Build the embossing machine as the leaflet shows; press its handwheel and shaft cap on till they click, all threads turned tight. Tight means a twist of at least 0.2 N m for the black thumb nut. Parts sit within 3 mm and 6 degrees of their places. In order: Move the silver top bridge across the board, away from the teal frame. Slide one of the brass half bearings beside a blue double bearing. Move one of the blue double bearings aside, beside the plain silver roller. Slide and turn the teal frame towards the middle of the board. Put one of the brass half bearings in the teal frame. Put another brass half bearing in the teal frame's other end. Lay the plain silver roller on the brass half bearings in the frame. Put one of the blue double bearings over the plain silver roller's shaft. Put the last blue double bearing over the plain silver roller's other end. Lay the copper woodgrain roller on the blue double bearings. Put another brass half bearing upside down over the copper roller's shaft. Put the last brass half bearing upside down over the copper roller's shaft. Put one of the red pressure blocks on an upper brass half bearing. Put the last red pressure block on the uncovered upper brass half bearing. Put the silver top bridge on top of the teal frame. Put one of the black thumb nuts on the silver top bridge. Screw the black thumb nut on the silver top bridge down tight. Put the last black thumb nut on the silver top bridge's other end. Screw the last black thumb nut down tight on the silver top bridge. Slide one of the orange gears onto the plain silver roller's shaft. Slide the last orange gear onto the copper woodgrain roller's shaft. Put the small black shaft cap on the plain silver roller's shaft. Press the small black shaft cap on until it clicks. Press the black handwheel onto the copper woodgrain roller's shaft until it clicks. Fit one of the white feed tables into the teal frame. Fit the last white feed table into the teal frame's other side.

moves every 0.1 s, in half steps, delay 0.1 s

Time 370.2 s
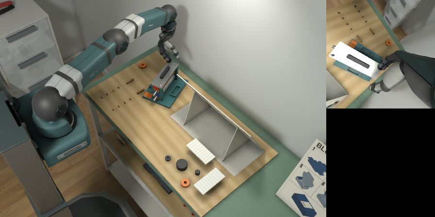C552 R507825582542580457445560558058t515509625i521582625m504583625e454746520

R486510498500620500500i500510500
R486510502500620500500i500511499
R487510506500622500500
R487510508500622500500
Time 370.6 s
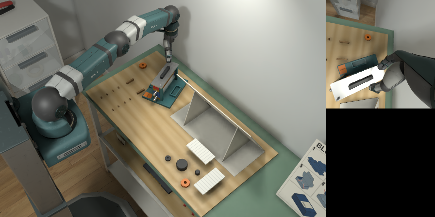C552 R502825581495580440507560580059t515509625i521582625m504584625e455746519

R489510510500620500500i501512500
R492510512498618502500m500506501
R494510515498618502500
R497510517500620500500i501512499
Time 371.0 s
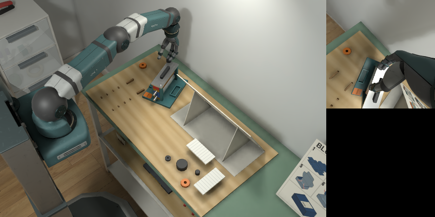C552 R498825583452580465565560547059t515509625i521583625m504584625e456740518

R501510516500618500500
R503510516498618502500i501513499
R507512515498618502500
R510512512498616502500m500505501
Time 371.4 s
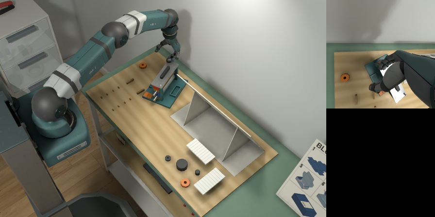C552 R497825589442580514578560483060t515509625i521584625m504585625e455733518

R512512510500616500500
R513512508500616500500
R515512504498614502500
R514512502498614502500
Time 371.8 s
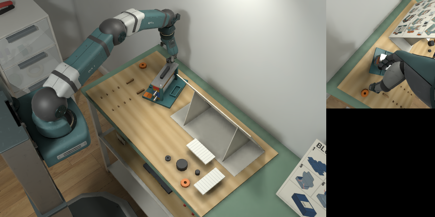C552 R501825592471580553540560431060t515509625i521584625m504585626e453730518

R516512497500616500500
R513512496500612500500m500504500
R510504496500576500500
R504496497i501511500
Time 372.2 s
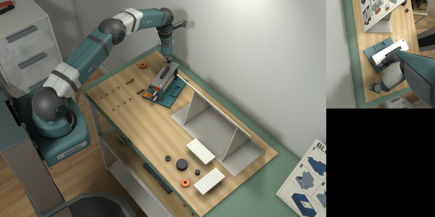C552 R506825592517580558478561424061t515509625i521585625m504585626e452731519

R502494498500508500500m500502500
R499498496500498500500m500498500
R496502499500460500500i500504500m500496500
R490502504500416500500i500502500
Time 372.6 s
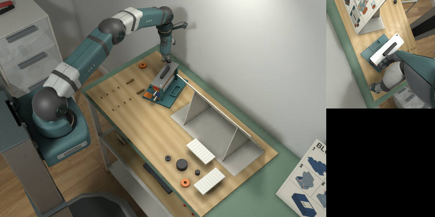C552 R507824592524580555468561427065t515509625i522591626m504588626e452731519

R488502504500392500500i500500499
R488504502500386500500i500498500
R488504498500386500500i500496500
R485500496500386500500i500496500
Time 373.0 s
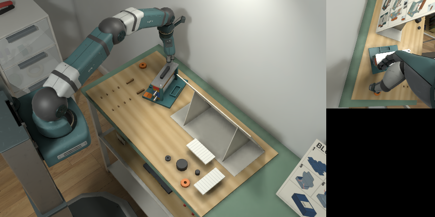C552 R503824593483580558522560423064t515509625i521591625m504585626e453730518

R487500494500386500500i500496500
R488500490500388500500i500496500
R492500487500388500500
R495500485502386500500
